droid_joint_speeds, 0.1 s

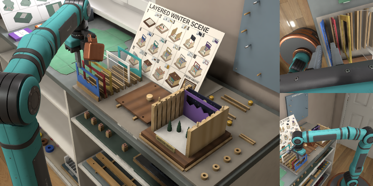R joints -58 -6 101 0 85 132, 346 456 145, 0 0 -100, 96 28 0, 22. Base. Camera 61 -754 875, 33 74 -58, 91 -40 -1

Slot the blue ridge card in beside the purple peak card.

[-0.01, 0.01, 0.13, 0.00, -0.13, 0.01, 0.80, 0.000, 0.000, 0.00]
